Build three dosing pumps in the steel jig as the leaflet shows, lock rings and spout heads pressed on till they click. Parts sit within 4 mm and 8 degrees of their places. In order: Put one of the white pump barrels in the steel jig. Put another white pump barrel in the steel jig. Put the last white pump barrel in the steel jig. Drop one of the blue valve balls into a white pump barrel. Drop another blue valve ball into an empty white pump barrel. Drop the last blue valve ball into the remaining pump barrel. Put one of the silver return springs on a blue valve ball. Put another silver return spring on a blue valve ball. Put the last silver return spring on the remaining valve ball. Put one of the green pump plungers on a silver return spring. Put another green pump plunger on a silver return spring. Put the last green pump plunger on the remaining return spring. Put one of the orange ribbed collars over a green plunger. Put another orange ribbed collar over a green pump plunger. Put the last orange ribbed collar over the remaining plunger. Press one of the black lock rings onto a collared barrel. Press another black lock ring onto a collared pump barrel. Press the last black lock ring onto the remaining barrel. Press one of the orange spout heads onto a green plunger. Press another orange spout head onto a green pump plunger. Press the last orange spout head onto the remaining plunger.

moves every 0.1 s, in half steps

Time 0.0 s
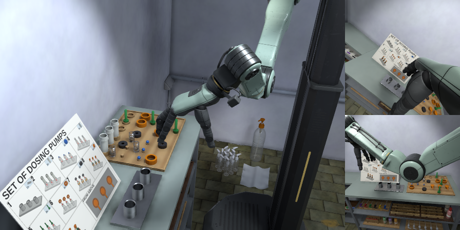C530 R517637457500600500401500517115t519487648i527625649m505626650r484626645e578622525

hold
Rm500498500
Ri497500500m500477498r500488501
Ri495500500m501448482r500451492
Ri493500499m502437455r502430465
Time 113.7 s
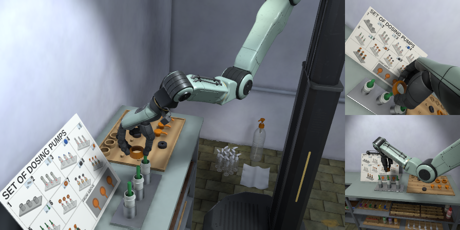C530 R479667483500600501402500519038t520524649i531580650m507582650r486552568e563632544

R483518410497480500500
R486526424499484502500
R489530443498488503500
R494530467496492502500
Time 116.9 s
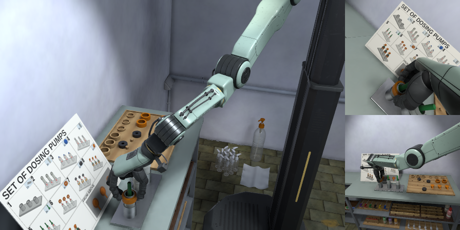C530 R475693464501600501400501506045t519521649i531584650m507585650r486552568e557617533

R501442513500502500500t500492500i500512499m501511499r500497507
R501436523t500491500i500513499m501511500r500497508
R501440537500502500500t500494500m501508500r500499507
R501446550501504498500t500498500r500500505
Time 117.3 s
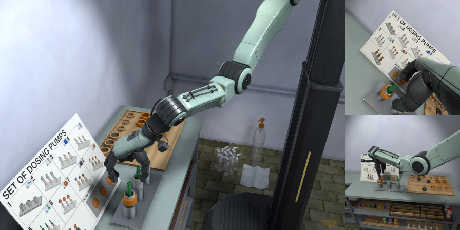C530 R476679471500600500400500507068t519512649i531598650m508598650r486549577e560625538

R500454566t500501500r500500503
R498462579503502500500
R498474592502504501500
R499482602
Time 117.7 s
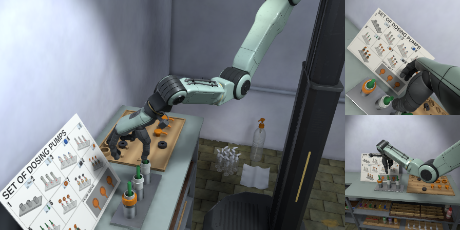C530 R475672489500600500400500510067t519513649i531599649m508599649r487549579e563635549

R501492606501504498500
R498500609
R497506608501504498500
R497512608501504498500
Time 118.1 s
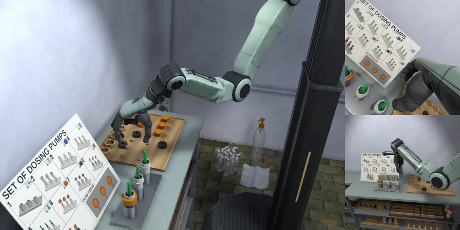C530 R475672512500600500401500512067t519513649i531599649m508599649r487549579e567645562

R499516608501504498500r500500501
R501518606501504498500
R499520605502504501500
R499524605502504501500
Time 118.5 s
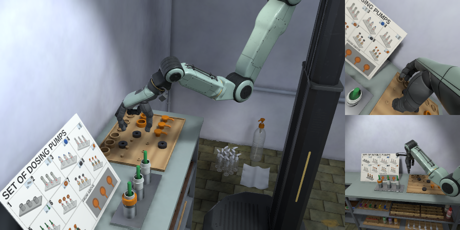C530 R475676536500600500401500515067t519513649i531599649m508599649r487549580e572652575

R499526605
R497528604501504498500
R499530602
R500534600500504500500
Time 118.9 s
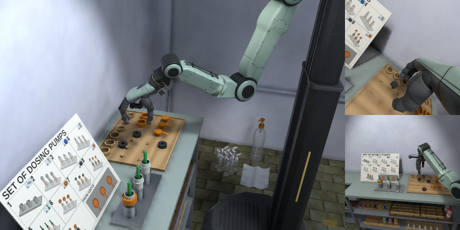C530 R475682559501600500401501517067t519513649i531599649m508599649r487549580e579656586

R500534600
R500536600502504501500
R498540599502504501500
R499542598502504501500
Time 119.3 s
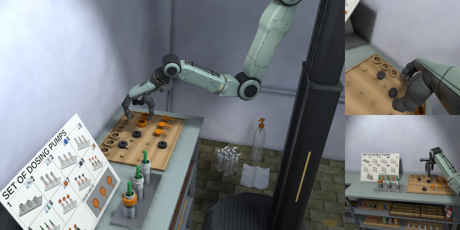C530 R475690581500600500402500519067t519513649i531599649m508599649r486549580e585659594

R500544596500504500500
R499548590500504500500
R499548580502504501500
R501546564502504501500
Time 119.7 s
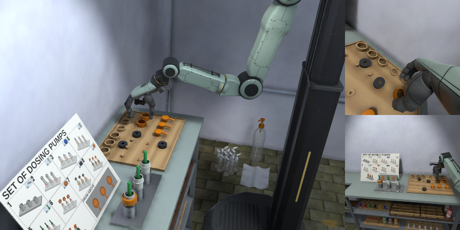C530 R475701600501600500402501522067t519513649i531599649m508599649r486549580e589660598

R500538542
R498530523
R500516510
R500504503
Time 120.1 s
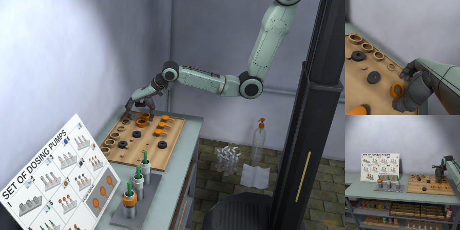C530 R475706604500600500403500522067t519513649i531599649m508599649r486549580e590660600

hold
hold
R501514498t500503500i499497500m500498500
R501526498t500505500i499494500m500495500
R500526500t500505500
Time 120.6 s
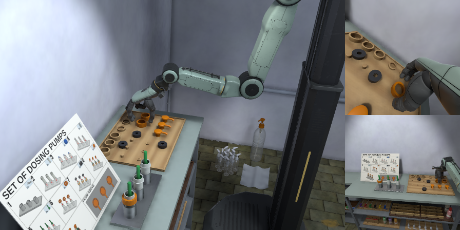C530 R475708604500600500403500522065t519514649i531597650m508598650r486549580e591660600

R500518500t500504500i500495500m500495500
R500512500t500504500i500496500m500495500
R500508500t500504500i500496500m500495500
Rt500504500i500496500m500495500
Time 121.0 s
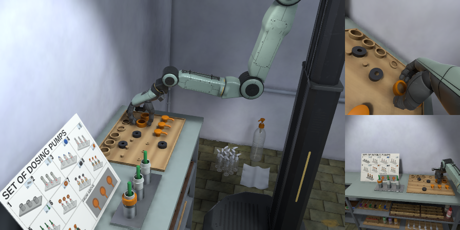C530 R475712604500600500403500523051t519520649i530590650m508591650r487549580e591660600

Rt500504500i500496500m500496500
Rt500504500i500496500m500496500
Rt500504500i500496500m500496500
Rt500504500i500497500m500496500
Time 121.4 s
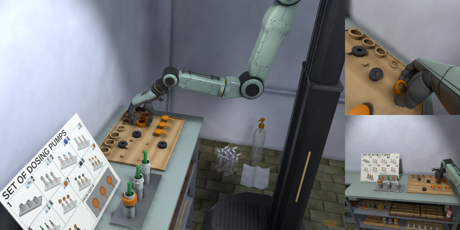C530 R475712604500600500403500523042t520524649i530585650m508586650r486549580e591660600

Rt500501500i500501500m499500500
Rt500506499i500499500m500498499r500500499
Rt501512497i500496499m500496498r500500496
Rt501516497i500493499m500493498
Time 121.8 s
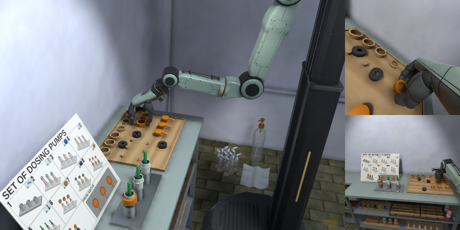C530 R475712604500600500403500523039t520527648i531585650m508585649r487549577e591660600

Rt501514497r500500496
R500498500i499492499m500491498r500500497
R500482493r500500497
R500466483r500500497
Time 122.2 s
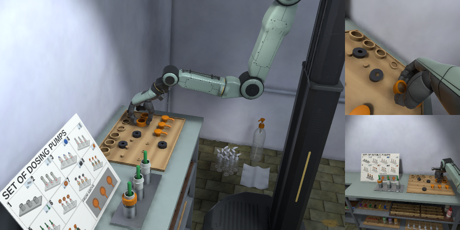C530 R475710603500600500403500523039t520527648i531584650m509585650r487549573e591660599

R501454457t501515497m499492498r500501497
R505450430
R505450413r500501497
R505454407
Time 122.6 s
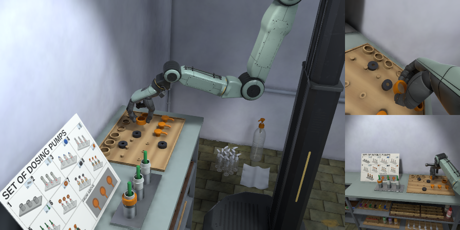C530 R476700590500600500403500523039t520527648i531584650m508584650r486550570e590660597

R504458405
R504460405r500501498
R505464403
R505464403
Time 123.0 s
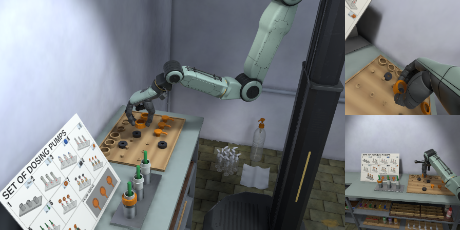C530 R477690566500600501403500523039t520527648i531584650m508584650r486551568e586659591

R505466400
R505468400
R506468401
R506468401
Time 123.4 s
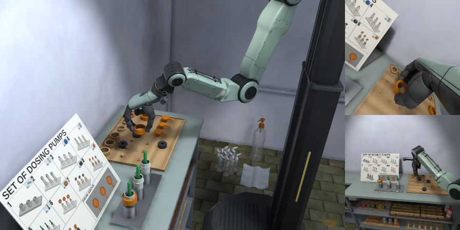C530 R478684547500600501403500523039t520527648i531584650m508584650r486551567e580656583

R505470400
R505472400
R505474400
R506474399
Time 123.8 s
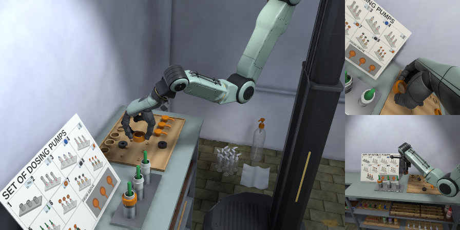C530 R479677522500600501403500523039t520527648i531584650m508584650r486551567e573651571

R506476399
R506480399
R506484399
R506486401
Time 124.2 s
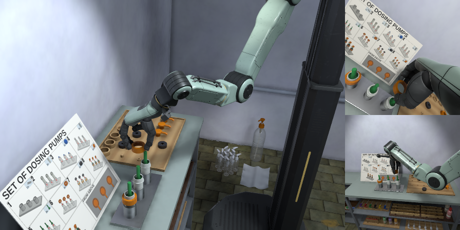C530 R480673499500600501403500523039t520527648i531584650m508584650r486551567e568643557

R505494413
R504504429
R504512453
R502514477
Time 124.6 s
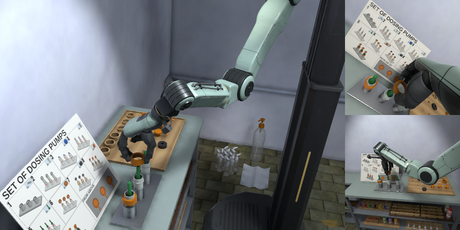C530 R481675486500600501403500523039t520527648i531584650m508584650r486551567e566636547

R500512493
hold
hold
hold
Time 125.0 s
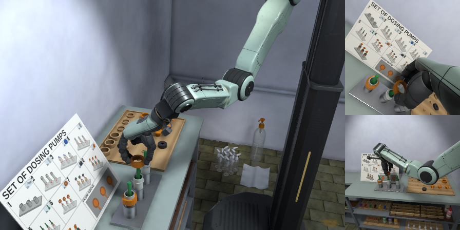C530 R481676485500600500403500523039t520527648i531584650m508584650r486551567e566636547

R501512498500500503500
R502528497
R501546498
R500558500
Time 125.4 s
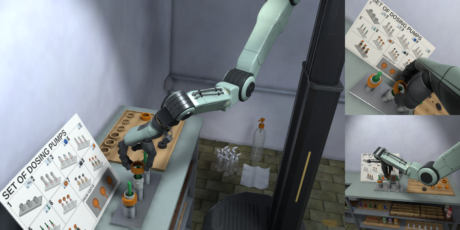C530 R481683485499600501403499523039t520527648i531584650m508584650r486551567e567636547

R499558502
R500546500
R500532500
R502524501
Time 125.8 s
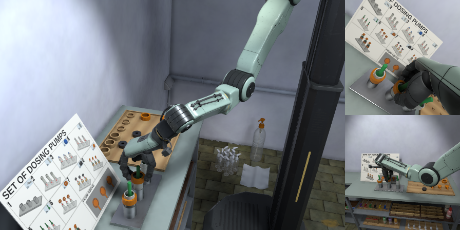C530 R481693485499600501403499523039t520527648i531584650m508584650r486551567e567637548

R500520500
R500518500
R500510500
hold
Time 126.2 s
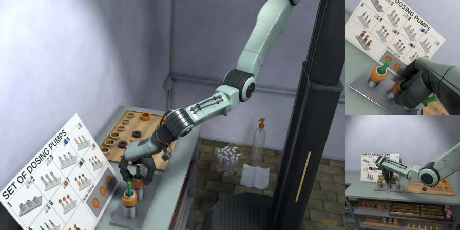C530 R481696485499600501403499523039t520527648i531584650m508584650r486551567e567637548

hold
R500498500
Rt500511498i499495498m500494498r500501500
Rt500504500i500498500m500498500r500501500
R500502500t500499500i500501500m500501500r500499500
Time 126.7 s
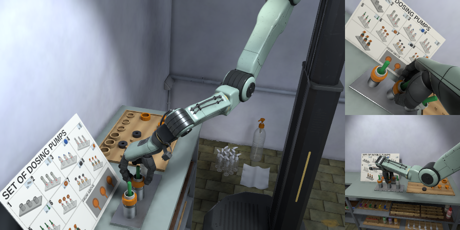C530 R481696485499600500403499523039t519526649i530584650m508585650r486552567e567637548

Rr500499500
Ri500501500m500501500
Rt500499500i500501500m500501500
R499496502t500497500i500503500m500503500
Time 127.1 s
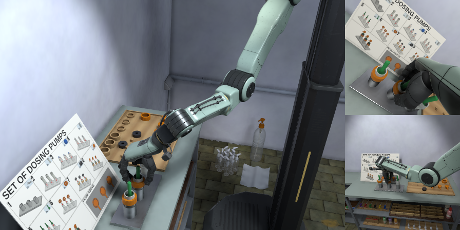C530 R481696485499600500403499523043t519524649i531585650m508586650r486551567e567637548

R499476502t500493500i500508500m500507500r500499503
R500454503t500491500i500510500m500509500r500499506
R501440508t500491500i500510500m500510500r500498509
R500438520t500495500r500499507
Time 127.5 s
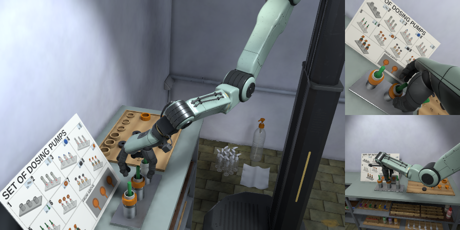C530 R481689485499600500403499522059t519517649i531594650m508595650r487549572e568638549

R498446540r500499505
R497456559r500500503
R498466579r500500502
R498476596
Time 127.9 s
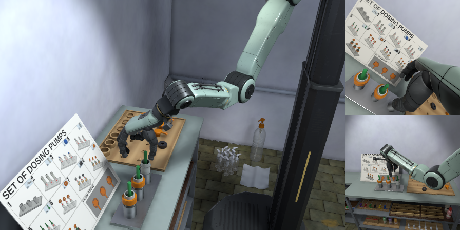C530 R481677498499600500403499522067t519513649i531599650m508599650r487548579e569643556

R498488606
R497496611
R497504611
R497508611
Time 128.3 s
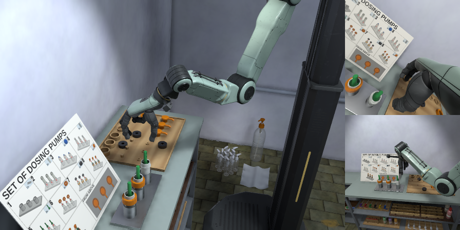C530 R480675521499600500403499522067t519513649i531599650m508599650r487548579e573650569

R498512609
R497514608
R497518608
R498520606
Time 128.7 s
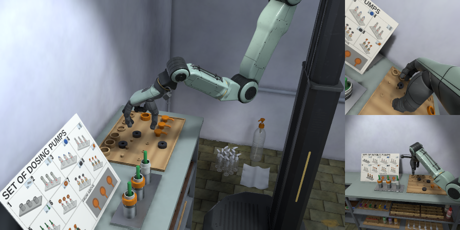C530 R480678546499600500403499522067t519513649i531599650m508599650r487548579e579656582

R498522606
R498524606
R498526606
R499528605
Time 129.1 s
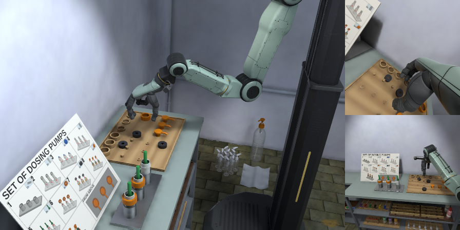C530 R479684569499600500403499522067t519513649i531599650m508599650r487548579e586659591

R499530605
R497532604
R497536604501500498500
R497538601
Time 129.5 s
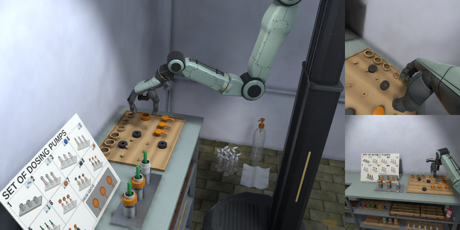C530 R479691592500600500402500522067t519513649i531599650m508599650r487548579e591660597

R497542601
R498544596
R498542582
R498540565
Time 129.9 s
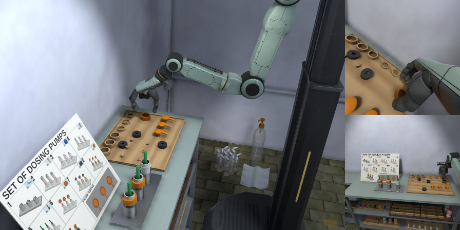C530 R478700613500600500402501522067t519513649i531599650m508599650r487548579e592660601

R500536542
R499526522
R500514507
hold
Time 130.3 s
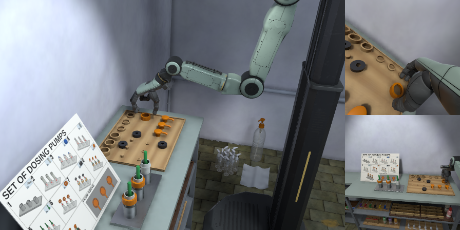C530 R478706619500600500402500522067t519513649i531599650m508599650r487548579e593660602

hold
hold
R500512500t500504500i500497500m500496500
R500526500t500505500i500495500m500495500
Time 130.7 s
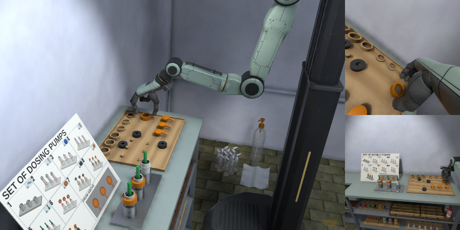C530 R478708619500600500402500522063t519515649i531597650m508597650r487548579e593660602

R500526500t500505500i500495500m500495500
R500520500t500504500i500495500m500495500
R500512500t500504500i500495500m500495500
R501508498t500504500i500495500m500495500
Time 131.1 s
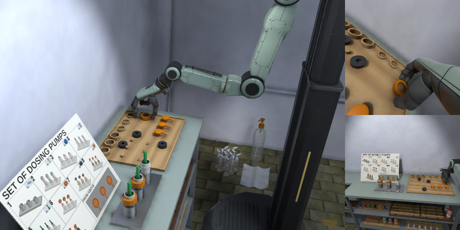C530 R478712619500600500403500522051t519520649i531590650m508591650r487548579e593660602

Rt500504500i500495500m500495500
Rt500504500i500495500m500495500
Rt500504500i500495500m500495500
Rt500504500i500495500m500495500
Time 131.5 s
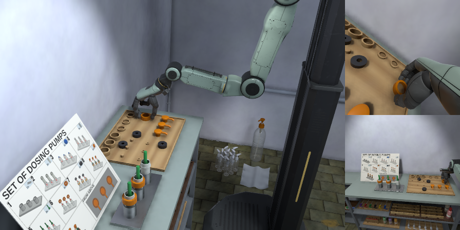C530 R478712619500600500403500522042t519524649i531585650m508585650r487548579e593661602

Rt500499500i500494500m500498500
Rt500505499i500498499m500498499
Rt501512498i499497499m500496498r500500497
Rt502515498i499496499m500495498r500500496
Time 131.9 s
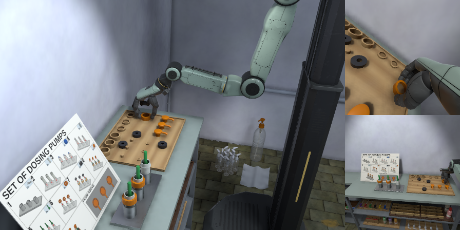C530 R478712619500600500403500522040t519525648i531583650m508584650r487548578e593661602

Ri499495499
Rt501513498i499492499m500492498r500500497
R500496500t501514497i499492498r500500497
R500482493r500500497
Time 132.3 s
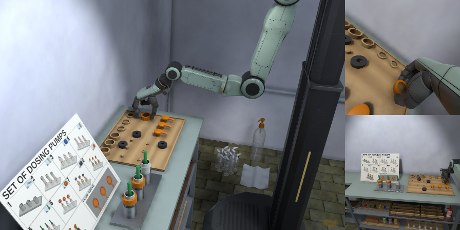C530 R478712619500600500403500522039t520526649i530583650m508583650r487549573e593661602

R501464481r500501497
R504452453t501515497r500501497
R506446426t501516497r500501497
R506448409r500501497
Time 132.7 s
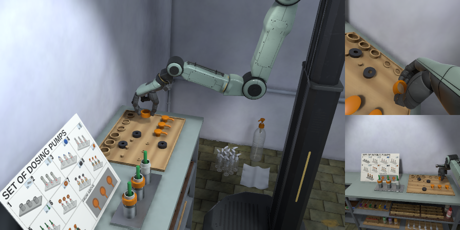C530 R479701607499600501403499522039t520526649i530583650m508583650r487550570e594661600

R505452403498500499500
R505456400
R506458399r500502499
R507460397
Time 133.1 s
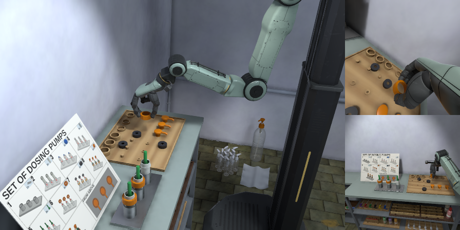C530 R481691585500600500403500523039t520526649i530583650m508583650r486552567e593660597

R507462397
R507464397
R507466397
R504466397
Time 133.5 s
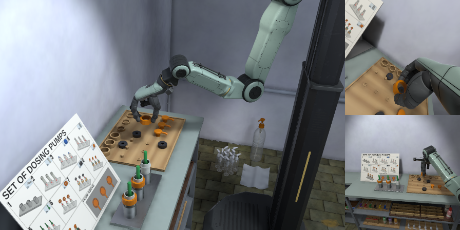C530 R482684565499600500403499523039t520526649i530583650m508583650r486552567e587659591

R505468396
R508470395
R508472395
R507472394
